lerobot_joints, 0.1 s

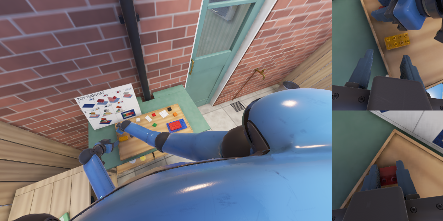R joints -39 31 42 5 -36 -7, 578 194 50, 44 41 -80, 68 -73 0, 31. L joints 18 -13 114 26 -76 -49, 449 235 124, 50 -29 -82, -50 -87 0, 50. Torso joints 845. Base. Camera 95 -26 898, 51 -20 -84, -37 -93 0
{"right_j1.pos": -38.5, "right_j2.pos": 31.1, "right_j3.pos": 41.7, "right_j4.pos": 4.5, "right_j5.pos": -36.1, "right_j6.pos": -7.3, "right_grip.pos": 33, "left_j1.pos": 17.8, "left_j2.pos": -13.4, "left_j3.pos": 113.6, "left_j4.pos": 25.8, "left_j5.pos": -76.4, "left_j6.pos": -48.7, "left_grip.pos": 53, "t1.pos": 845.0, "forward.pos": 0.0, "left.pos": 0.0, "turn_left.pos": 0.0}

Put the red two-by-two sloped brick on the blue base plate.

{"right_j1.pos": -38.4, "right_j2.pos": 30.7, "right_j3.pos": 42.8, "right_j4.pos": 5.1, "right_j5.pos": -36.8, "right_j6.pos": -8.3, "right_grip.pos": 0, "left_j1.pos": 17.7, "left_j2.pos": -13.4, "left_j3.pos": 113.6, "left_j4.pos": 25.8, "left_j5.pos": -76.4, "left_j6.pos": -48.6, "left_grip.pos": 53, "t1.pos": 845.0, "forward.pos": 0.2, "left.pos": -0.1, "turn_left.pos": 0.0}
